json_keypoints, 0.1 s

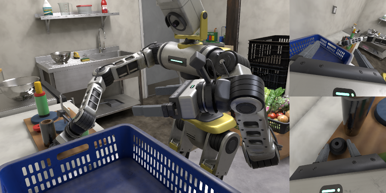R 617 -173 35, 54 -54 -64, -71 -71 1, 55. L 440 308 334, 51 -84 -16, -85 -53 5, 110. Base. Camera 709 745 522, -48 -82 -33, -85 52 -6
{"right": {"points": [551.8, -107.3, 111.7, 643.0, -146.1, 34.4, 590.1, -199.0, 34.8]}, "left": {"points": [378.3, 408.9, 353.7, 384.7, 273.6, 337.3, 495.0, 342.1, 330.8]}, "base": [0.0, 0.0, 0.000]}

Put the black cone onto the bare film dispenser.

{"right": {"points": [548.0, -108.8, 149.7, 638.1, -147.3, 72.4, 590.7, -197.3, 72.8]}, "left": {"points": [378.0, 409.0, 354.0, 384.4, 273.6, 337.5, 494.8, 342.1, 331.1]}}
